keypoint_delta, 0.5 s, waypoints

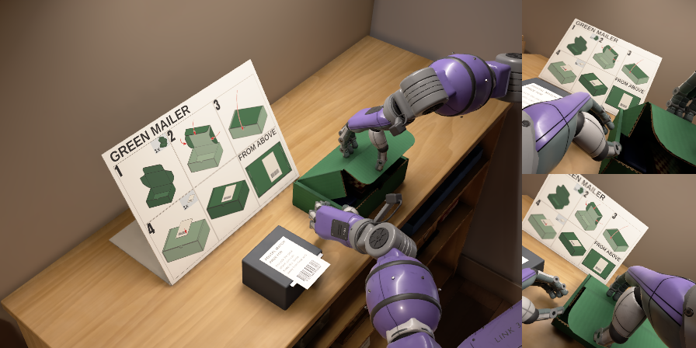R 213 872 1000, 4 100 -3, -77 5 64, 60, tips 15 9 124, 21 84 125, 4 84 125, -12 85 121. L 158 955 933, 15 55 82, 98 -1 -17, 24, tips 18 -28 125, 21 -67 125, 5 -66 126, -12 -67 121. Base. Camera 1035, 0 68 74, 100 0 0

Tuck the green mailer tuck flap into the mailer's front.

R511511493474509522482490517t500501500i500500500m500500500r500500500 L500506501498501499498501498t486500499i500500500 B500500500
